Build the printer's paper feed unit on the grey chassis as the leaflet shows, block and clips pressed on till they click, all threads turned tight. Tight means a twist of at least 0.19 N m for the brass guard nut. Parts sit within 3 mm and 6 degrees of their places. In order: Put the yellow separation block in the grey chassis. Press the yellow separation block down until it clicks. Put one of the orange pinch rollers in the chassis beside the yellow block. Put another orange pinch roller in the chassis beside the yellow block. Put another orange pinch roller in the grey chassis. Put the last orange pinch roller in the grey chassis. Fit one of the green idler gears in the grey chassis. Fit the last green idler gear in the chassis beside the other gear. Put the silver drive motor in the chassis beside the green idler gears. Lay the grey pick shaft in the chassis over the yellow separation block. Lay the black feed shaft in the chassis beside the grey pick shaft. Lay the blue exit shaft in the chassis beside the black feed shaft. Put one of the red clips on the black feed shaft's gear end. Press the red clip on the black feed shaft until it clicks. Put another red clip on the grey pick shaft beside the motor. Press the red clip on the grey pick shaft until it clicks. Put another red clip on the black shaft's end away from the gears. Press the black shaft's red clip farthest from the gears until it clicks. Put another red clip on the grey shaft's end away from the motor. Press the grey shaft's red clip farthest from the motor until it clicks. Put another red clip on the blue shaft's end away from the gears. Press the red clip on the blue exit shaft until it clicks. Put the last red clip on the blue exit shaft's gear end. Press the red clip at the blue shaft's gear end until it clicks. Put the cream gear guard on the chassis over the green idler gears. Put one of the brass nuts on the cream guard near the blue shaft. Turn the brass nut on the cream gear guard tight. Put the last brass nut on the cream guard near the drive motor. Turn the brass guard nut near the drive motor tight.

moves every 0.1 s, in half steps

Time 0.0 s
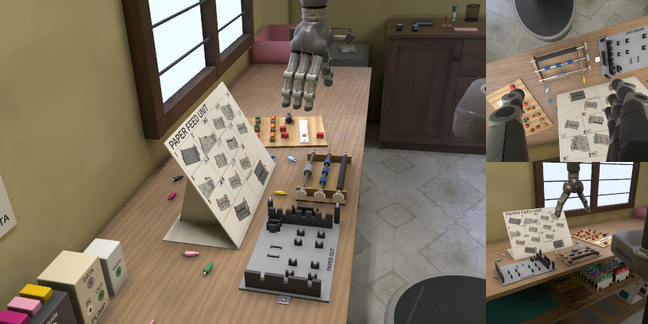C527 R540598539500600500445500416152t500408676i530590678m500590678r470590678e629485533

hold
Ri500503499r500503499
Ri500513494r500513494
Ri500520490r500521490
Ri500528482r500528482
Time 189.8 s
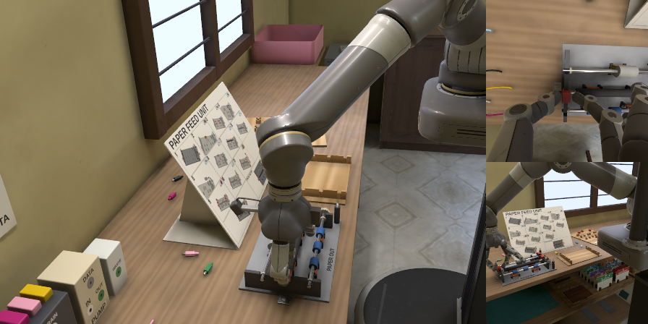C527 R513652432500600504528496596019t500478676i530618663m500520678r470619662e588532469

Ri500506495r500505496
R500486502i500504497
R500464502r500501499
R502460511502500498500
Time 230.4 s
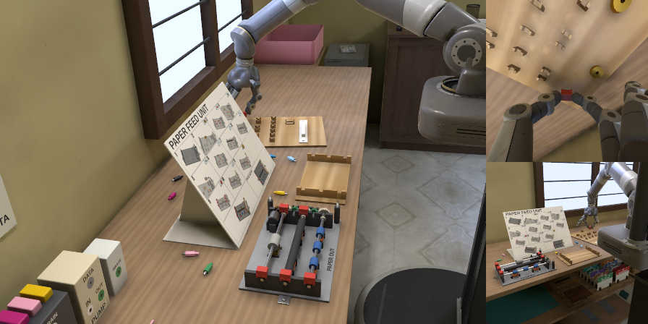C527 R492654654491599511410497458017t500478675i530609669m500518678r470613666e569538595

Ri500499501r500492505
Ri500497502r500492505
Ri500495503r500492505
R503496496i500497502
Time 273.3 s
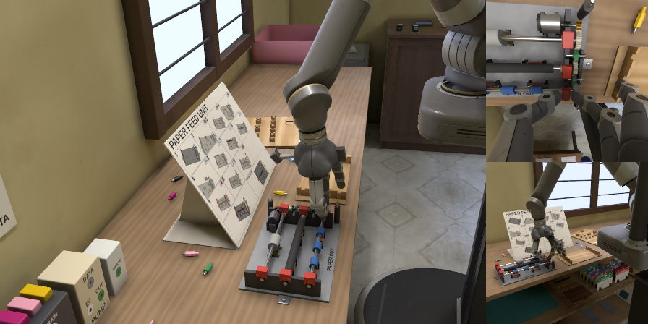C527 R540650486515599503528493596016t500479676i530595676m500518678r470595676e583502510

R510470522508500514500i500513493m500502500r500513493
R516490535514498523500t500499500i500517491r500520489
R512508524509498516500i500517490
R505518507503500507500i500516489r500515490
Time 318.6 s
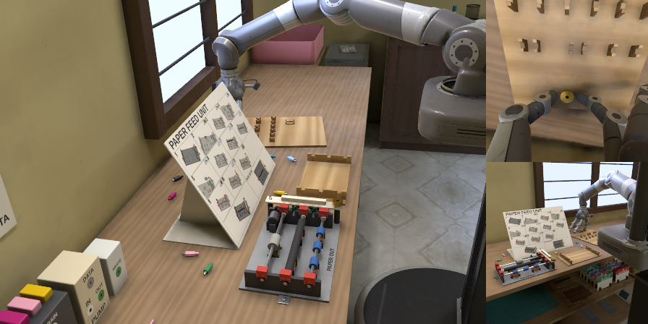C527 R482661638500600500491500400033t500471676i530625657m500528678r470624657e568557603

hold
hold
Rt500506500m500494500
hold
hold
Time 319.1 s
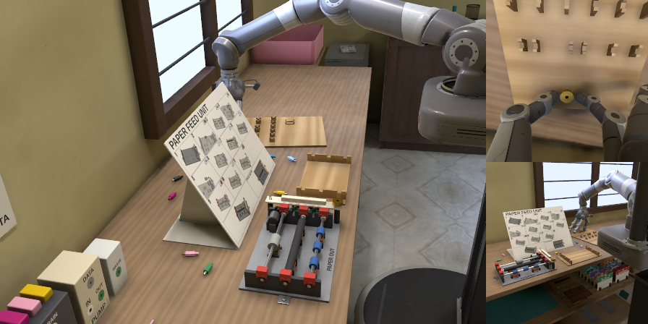C527 R482661638500600500491500400026t500474676i530625657m500524678r470624657e568557603

Rt500506500m500494500
Rt500501500m500494500
Rt500503499i500499501m500495498r500499501
Rt500505498i500495504m500492497r500493506
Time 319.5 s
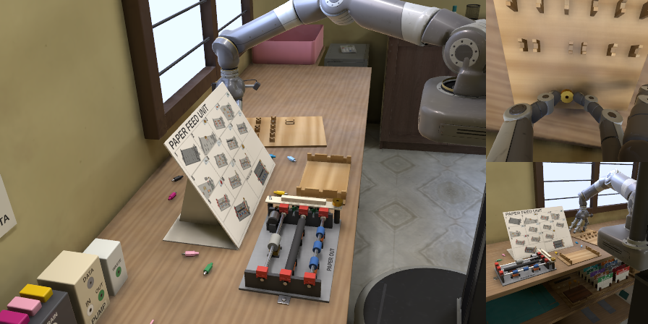C527 R482661638500600500491500400022t500476677i530625657m500521679r470624657e568557603

Ri500492507
R500498500t500507498i500492507m500492497r500492506
R500492500i500492506r500492506
R500480500i500493505r500492506
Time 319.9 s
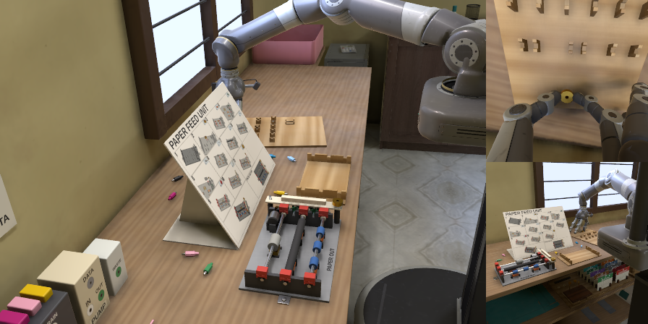C527 R482660638500600500491500400020t500477676i530616664m500521678r470615664e568556603

R500464500r500492505
R500456500i500494504r500492505
R500470500i500493504m500491497r500493504
Rr500492504
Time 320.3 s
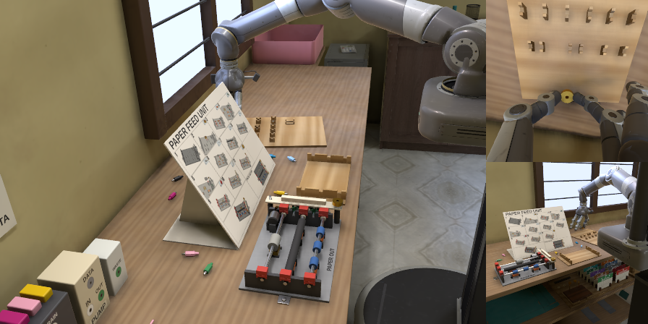C527 R482653638500600500492500400020t500477676i530609669m500521678r470606670e569552602

Ri500495503
Ri500495503
R505496497
R521490484500496500500
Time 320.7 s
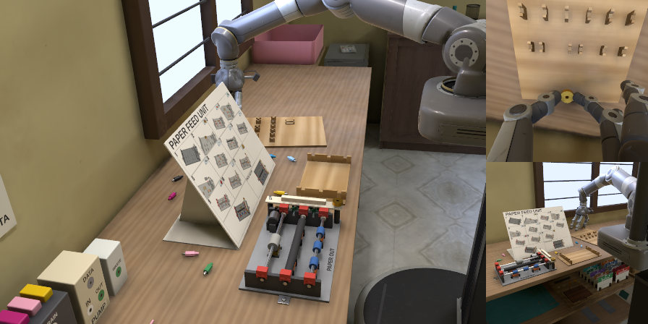C527 R483653638500600500491500400020t500477676i530602673m500521678r470600673e569551602

R539482466500492500500
R558474451500490500500
R568470441500490500500e560414507
R570468437498488500500
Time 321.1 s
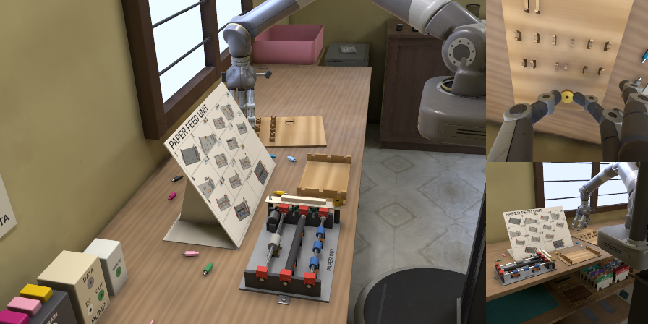C527 R494648628499600500498500400020t500477676i530601673m500521678r470600673e580534604

R570468437498488500500
R569470435498488498500
R563472430498488498500
R551478422498490498500
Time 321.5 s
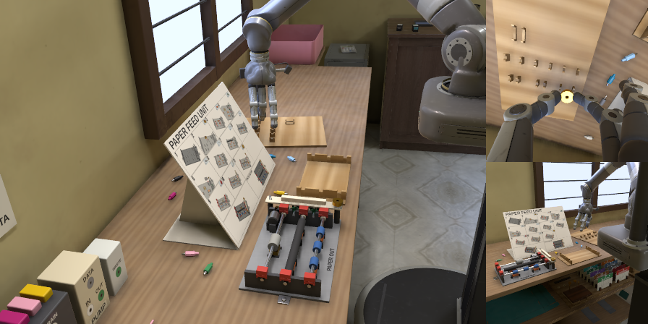C527 R509641613499600500508500400020t500477676i530601673m500521678r470600673e591517600

R538484411498494498500
R525488405
R515492403498498500500
R513492403498496500500
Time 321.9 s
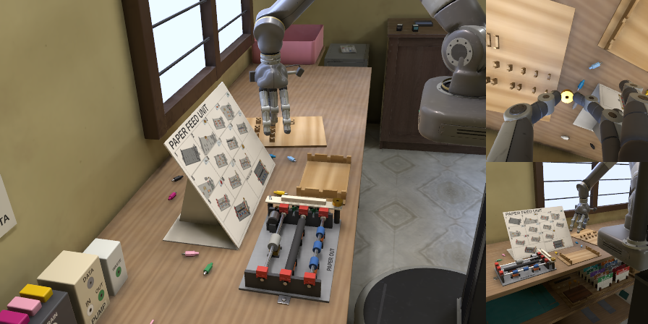C527 R515638595499600500511500401020t500477676i530601673m500521678r470600673e594508592

R513492403
R511494402500496498500e492482468
R508496402500494500500
R501496403498492500500
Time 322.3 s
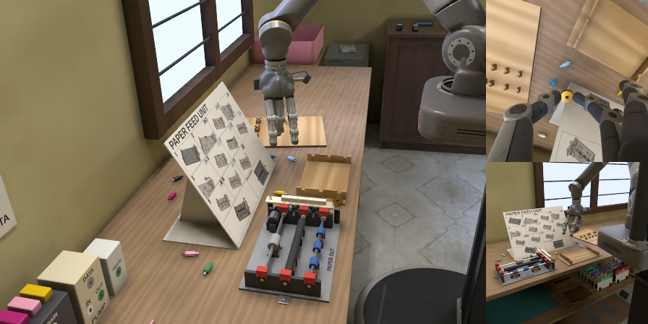C527 R518637573500600500514501401020t500477676i530601673m500521678r470600673e593503584

R495498402498488498500
R491502401498484498500
R489502403498482500500
R487500404500482500500
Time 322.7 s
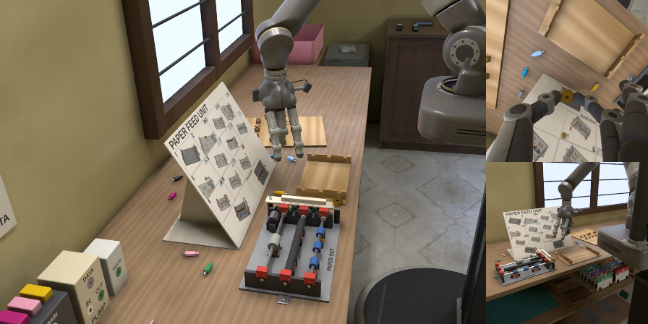C527 R516637548500600500526500403020t500477676i530601673m500521678r470600673e586503576

R487502402500482500500
R486502400498482502500
R485502402498482502500
R487504404500484500500
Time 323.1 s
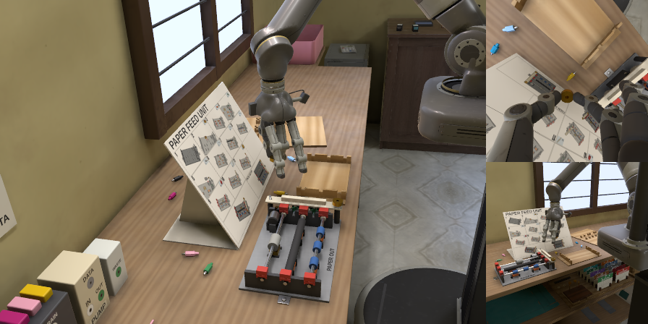C527 R513637526500600499539500408020t500477676i530601673m500521678r470600673e578506568

R485508404500486500500
R483510403500486500500e458528462
R485514412500488500500
R489520439498494502500
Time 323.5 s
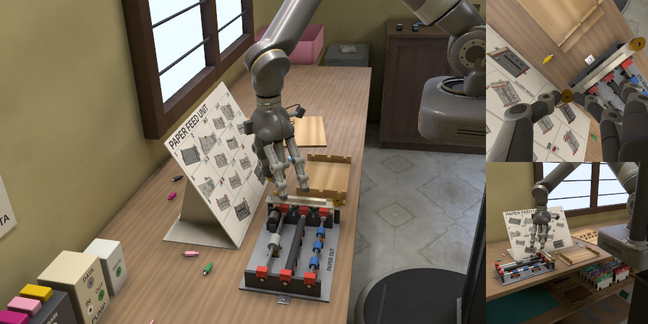C527 R510640505501600500548500413020t500477676i530601673m500521678r470600673e569512558

R494522466498496502500
R498512489
hold
R500500500
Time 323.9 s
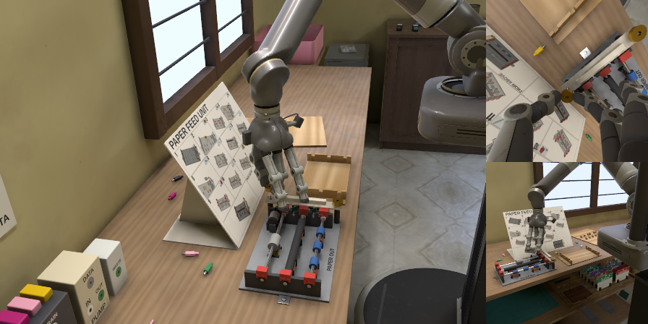C527 R509643501500600500550500413020t500477676i530601673m500521678r470600673e566514556

hold
hold
R500506500
R500512500502500500500
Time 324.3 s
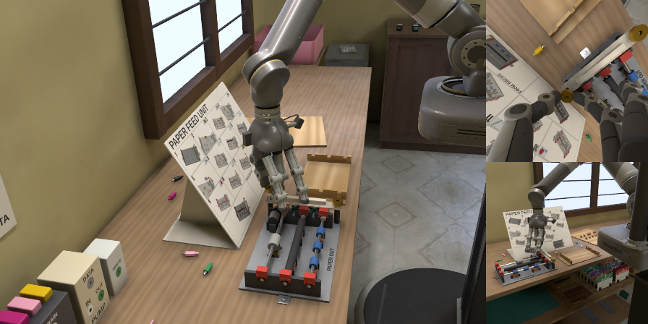C527 R509644501500600500550500413020t500477676i530601673m500521678r470600673e565515556

R500516500
R500518498
R500516500
R500510502
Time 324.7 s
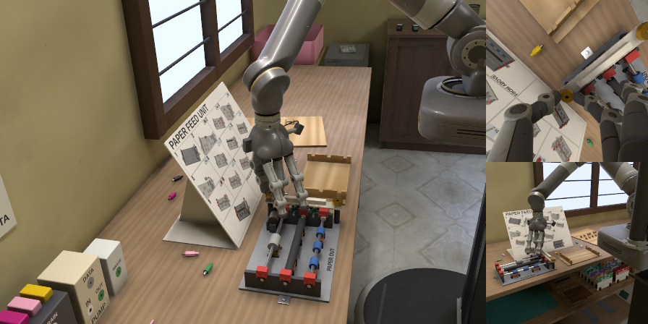C527 R509648501500600500550500413020t500477676i530601673m500521678r470600673e564517555

hold
R500502500
R500502500
hold
R500502500500506500500
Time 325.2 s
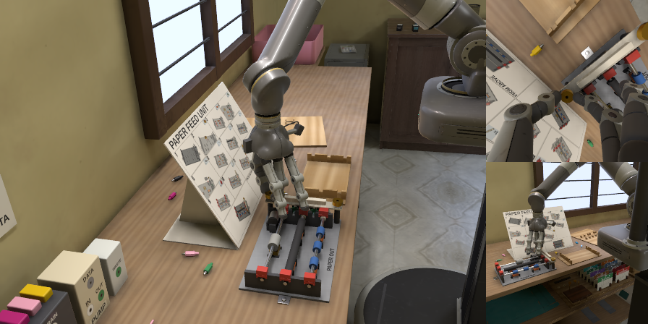C527 R509648501500600500549500413020t500477676i530601673m500521678r470600673e564517555

R500502500500528500500
R500502500500554500500
R500502500500574500500
R500502500500584500500
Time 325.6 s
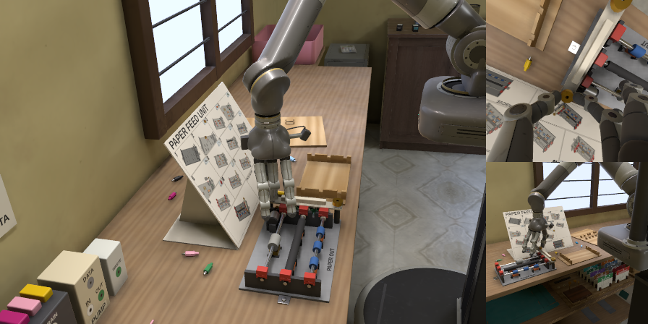C527 R509648501500600500507500400020t500477676i530601673m500521678r470600673e564515552

R500502500500572500500
R500502500500552500500
R500500500500528500500
hold
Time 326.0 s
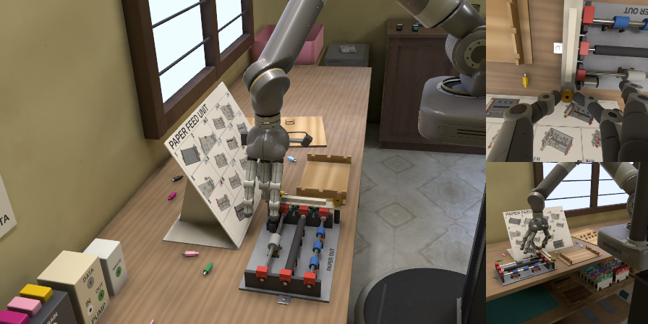C527 R509648501500600501474501403020t500477676i530601673m500521678r470600673e565513548

R500502500500502500500
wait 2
Rt500504499m500494499
Rt500501500m500498500
Rt500499500m500501500
Rt500498500m500502500
Rt500496500m500503500
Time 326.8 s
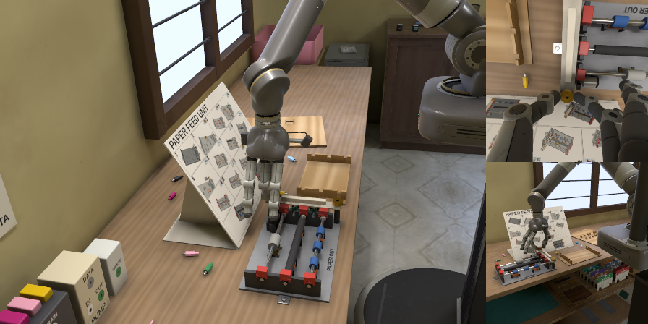C527 R509648501500600501474501404023t500476676i530601673m500522678r470600673e565513548

Rm500503500
Rt500497500
Ri500510494r500511494
Ri500516490r500517489
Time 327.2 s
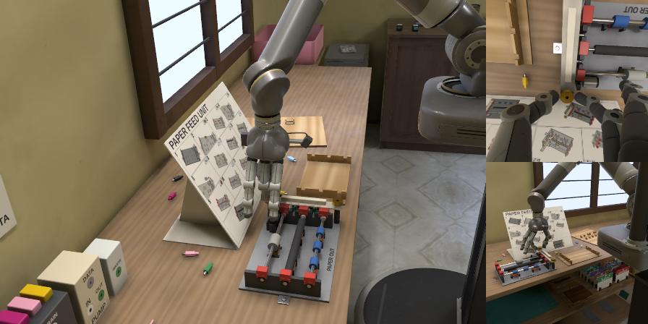C527 R509648501500600501474501404029t500473676i530603673m500525679r470602672e565513548

Ri500516489r500519488
Ri500512491r500514490
Rr500508494
Ri500504496r500505496
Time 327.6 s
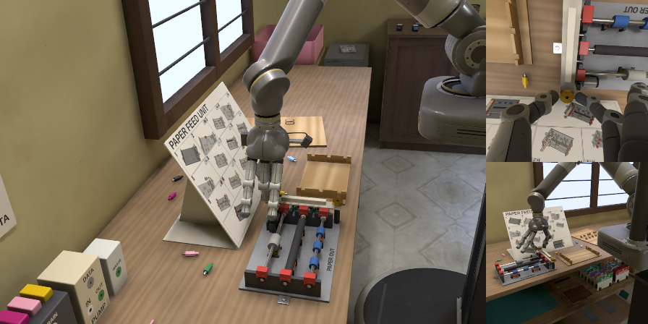C527 R509648501500600501474501403029t500472676i530617664m500525679r470621660e565513548

Ri500505496
Ri500505496
R503500496i500504497
R512498478496500501500i500505496
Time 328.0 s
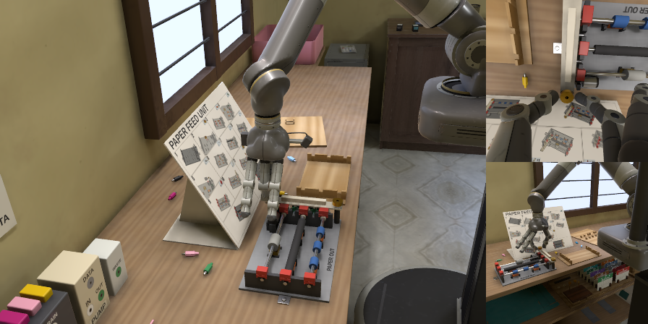C527 R509648500500600501474501404029t500472676i530621661m500525679r470625657e565513548

R521498471491500503500i500504496
R525498509t500502499
R511500551i500503497e515490539
R468500553i500504496
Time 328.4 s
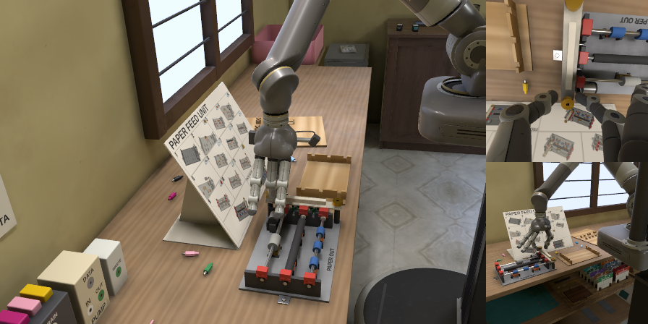C527 R513648502499600497474497404031t500472676i530621660m500526679r470625657e568511552

R437500525i500503497
R440502483i500505496m500491498
R477502445500500500500m500492498
R530498445i500504496m500498499
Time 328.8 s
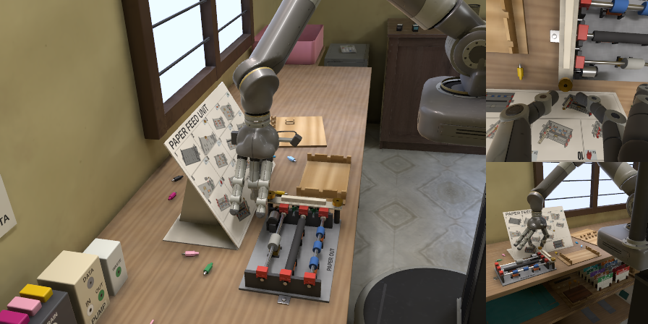C527 R503648499499600496474496403030t500472676i530624658m500525678r470624657e563517550

R565498475i500501499
R568502516
R528500548t500508498
R470500552t500504499
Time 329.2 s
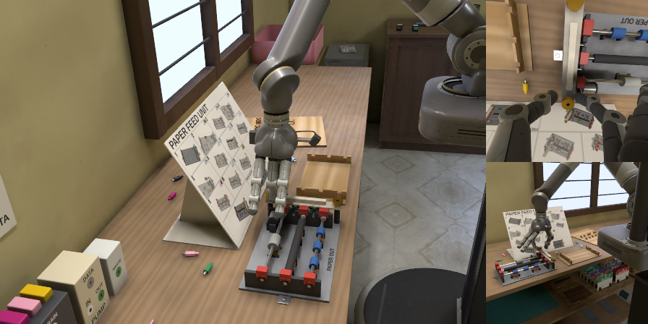C527 R513648502498600497475496403030t500472676i530625657m500525678r470624657e568511552

R434500527t500501500
R438502485
R477502445m500493498
R532500447m500498500
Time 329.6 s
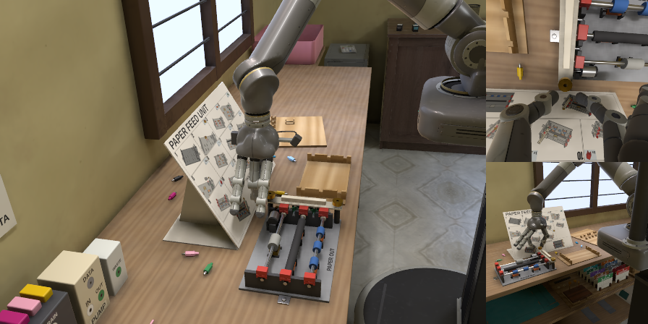C527 R503648499499600496474496403030t500473676i530625657m500526678r470624657e563516550

R565500477e520474491
R566502516t500505499
R528500548t500508498
R471500550t500504499
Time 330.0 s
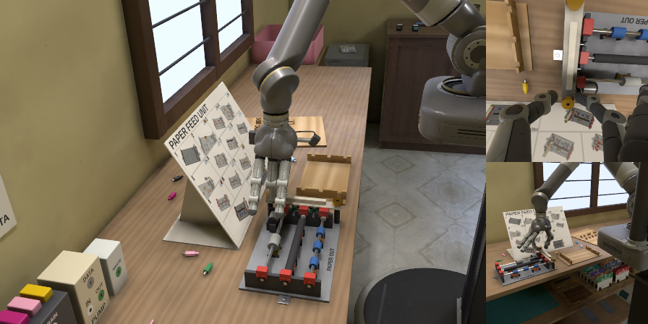C527 R513648502498600497474496403030t500472676i530625657m500525678r470624657e568511552

R435500525t500501500
R438502485
R477502447m500493498
R532498449m500498499
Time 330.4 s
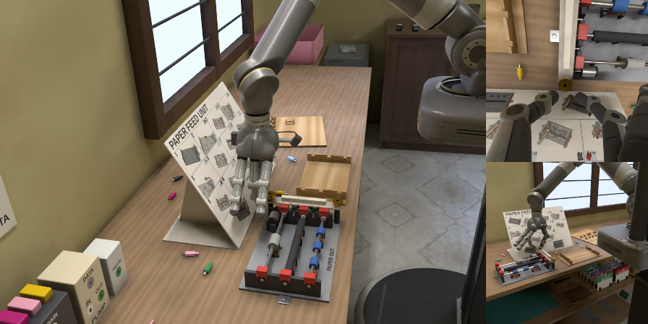C527 R503648499499600496474496403030t500473676i530625657m500525678r470624657e563517550

R565498475
R567500514
R528500546t500508498m500501500
R470502552t500504499
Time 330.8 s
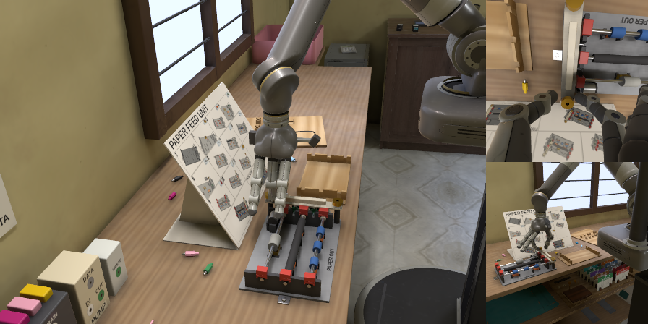C527 R513648502498600497474496403030t500471676i530625657m500525678r470624657e568511551

R434500527t500501499
R440502485m500493499
R477502447m500493499e476524473
R532498449m500498500
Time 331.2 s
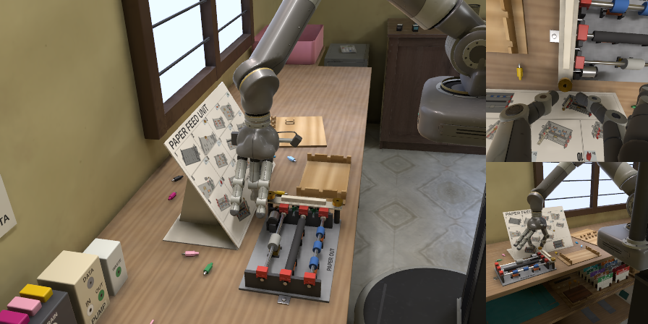C527 R503648499499600496474496403030t500473675i530625657m500526678r470624657e563517550

R565498475
R569500514
R528500546t500508499
R470502552t500504500
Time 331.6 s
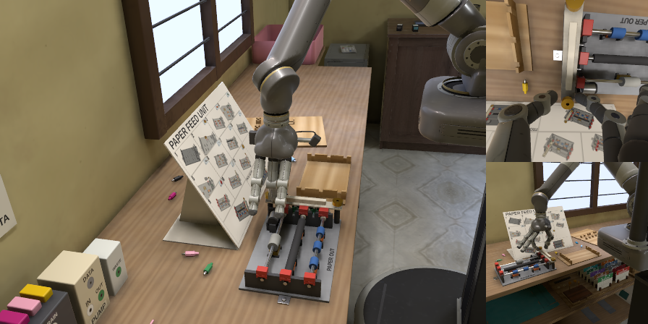C527 R513648502498600497474496403030t500471676i530625657m500525678r470624657e568511552

R434500527t500501500
R438502485
R477502447m500493498
R532498447m500498499
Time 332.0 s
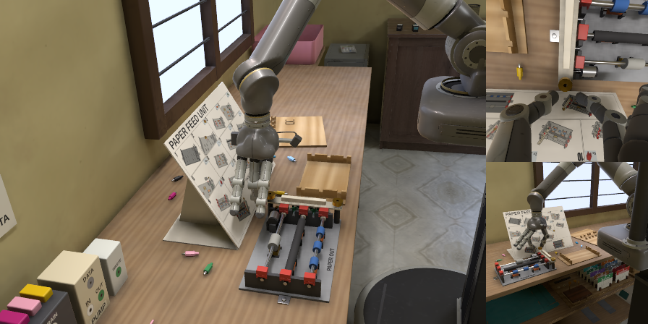C527 R503648499499600496474496403030t500473676i530625657m500526678r470624657e563517550

R565496475
R566500516t500505499
R528500548t500508499m500501501
R470502552
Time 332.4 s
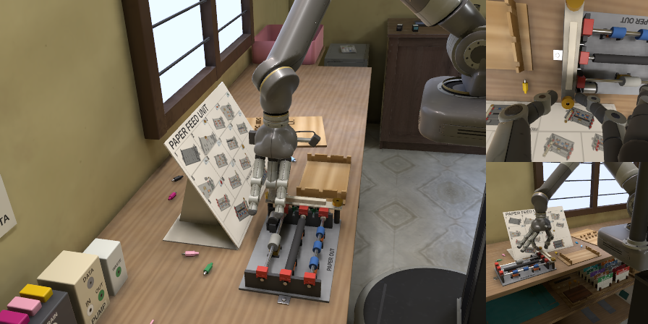C527 R513648502498600497474496403030t500471676i530625657m500525678r470624657e568511552

R434502527t500501500
R440504485m500492499e469536494
R469502448m500493498
R489498457m500498499
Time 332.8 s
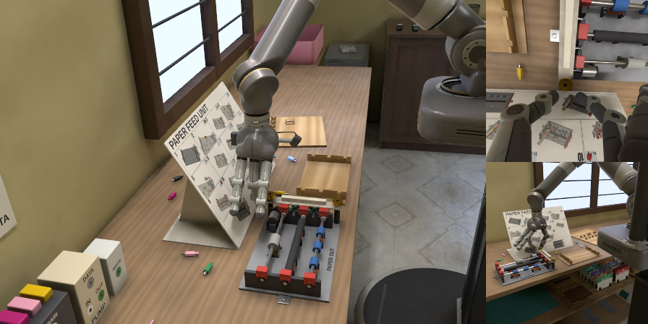C527 R502648500499600496474496403029t500473676i530625657m500525678r470624657e562517551

hold
hold
hold
R539498487
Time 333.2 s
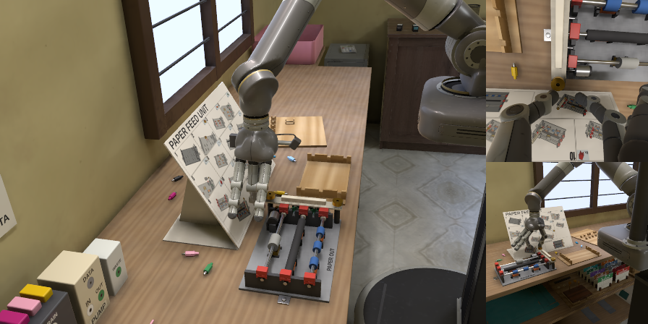C527 R502648498499600497474496403029t500473676i530625657m500525678r470624657e562518550

R572498484
R573498513
R535500543t500508498
R474502552t500504499
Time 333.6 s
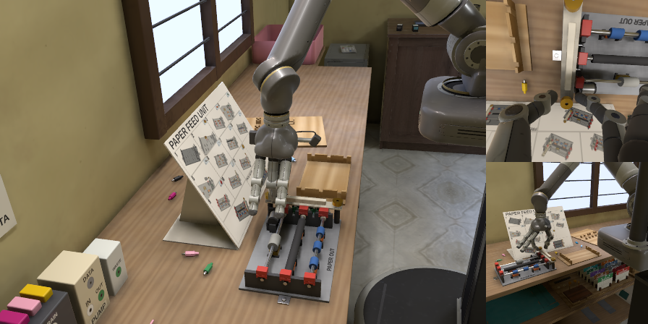C527 R513648501498600497474496403031t500471676i530625657m500525678r470624657e568511552

R435502533
R437504489
R473504448m500492499
R526498446t500499500m500498500
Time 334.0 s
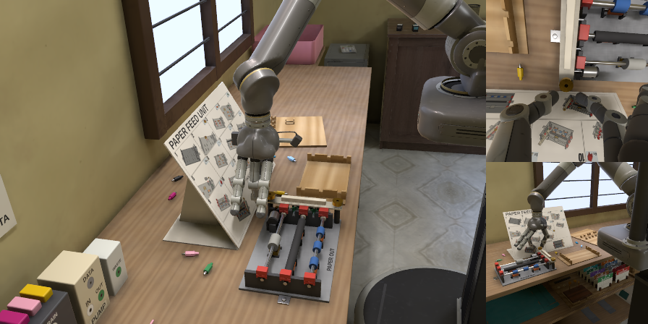C527 R503649500499600496474496403029t500473676i530625657m500526678r470624657e563517550

R564496471
R569498512t500504499
R533498544t500508499
R474502552e498508536
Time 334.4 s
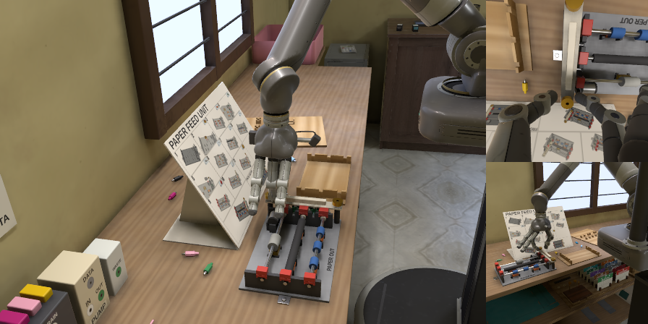C527 R513648502498600497474496403030t500471676i530625657m500525678r470624657e568511551

R435504531t500502500e473534524
R437506489
R473504448t500499500m500493498
R526496446m500498499
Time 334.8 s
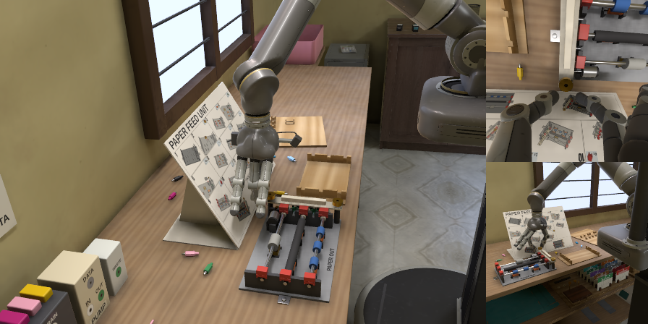C527 R503649500499600496474496403029t500473676i530625657m500526678r470624657e563517551

R566496471
R569498512t500504499
R533498544t500508498
R474502552t500504499
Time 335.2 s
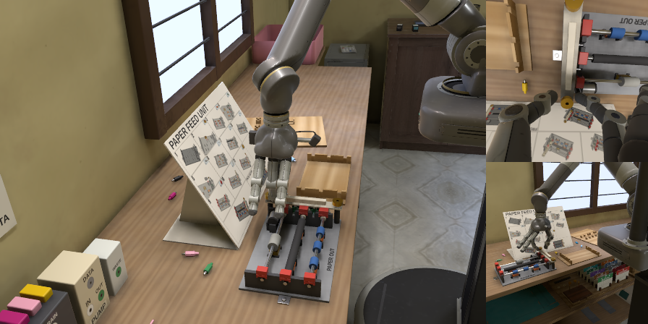C527 R513648500498600497474497403031t500470676i530625657m500525678r470624657e568511552

R435504531t500501500
R437506489
R473504448m500493499
R526496446m500498500
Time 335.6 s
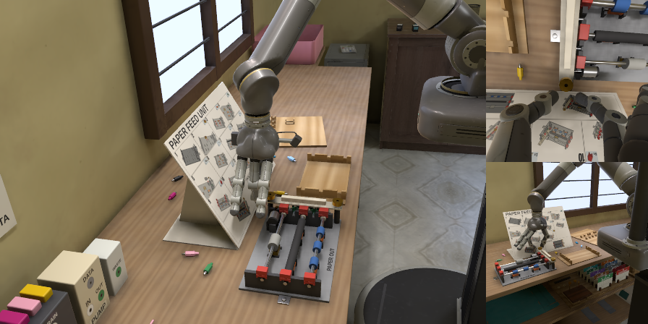C527 R503649500499600496474496403030t500472676i530625657m500525678r470624657e563517551

R566496471
R567498512t500504499m500501501
R533500544t500508498m500501500
R476502553t500504499
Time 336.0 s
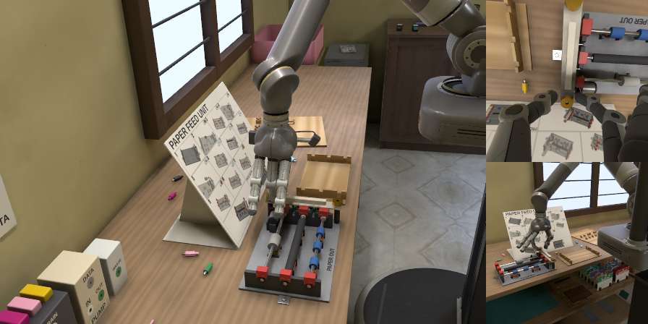C527 R513648500498600497474497403031t500470676i530625657m500525678r470624657e568511551

R437504531e475534524
R437504489t500501500m500494499
R471504448t500499500m500493499
R526498446t500499500m500498500
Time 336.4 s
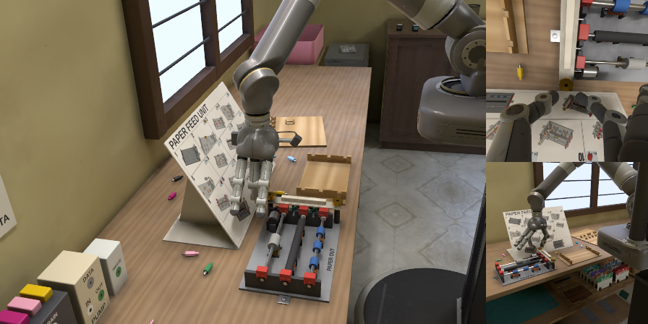C527 R503649502499600496474496403030t500473676i530625657m500526678r470624657e563517551

R566496471
R569498512t500504499
R535500545t500508499
R474502552t500504499
